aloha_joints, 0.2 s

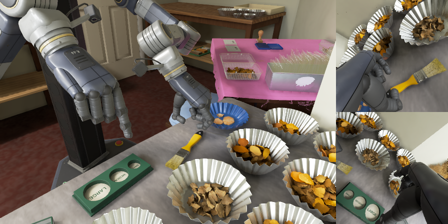R joints 64 59 -53 110 50 -97 19, 482 -319 171, 0 0 -100, 100 0 0, 72, tips 15 -12 123, 15 106 124, 6 44 74, -10 40 66, -22 39 60. L joints -8 64 -67 70 22 -88 69, 549 -103 61, 0 0 -100, -100 -3 0, 20, tips 16 -21 106, 17 -69 107, 6 -44 74, -10 -40 65, -21 -39 60. Torso joints 421. Base. Camera 787 -550 405, -49 71 -51, 83 56 -2
[-0.146, 1.118, -1.162, 1.220, 0.388, -1.530, 1.202, 0.21, 0.016, -0.021, 0.106, 0.017, -0.069, 0.107, 0.006, -0.044, 0.074, -0.010, -0.040, 0.065, -0.021, -0.039, 0.060, 1.118, 1.023, -0.920, 1.911, 0.874, -1.689, 0.325, 0.75, 0.015, -0.012, 0.123, 0.015, 0.106, 0.124, 0.006, 0.044, 0.074, -0.010, 0.040, 0.066, -0.022, 0.039, 0.060, 0.421, 0.000, 0.000, 0.000]

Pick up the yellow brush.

[-0.147, 1.120, -1.161, 1.217, 0.389, -1.530, 1.201, 0.17, 0.016, -0.025, 0.106, 0.017, -0.067, 0.107, 0.006, -0.044, 0.072, -0.010, -0.040, 0.064, -0.021, -0.039, 0.058, 1.119, 1.022, -0.920, 1.911, 0.874, -1.689, 0.324, 0.74, 0.015, -0.012, 0.123, 0.016, 0.106, 0.124, 0.006, 0.044, 0.074, -0.010, 0.040, 0.066, -0.021, 0.039, 0.060, 0.421, 0.000, 0.000, 0.000]
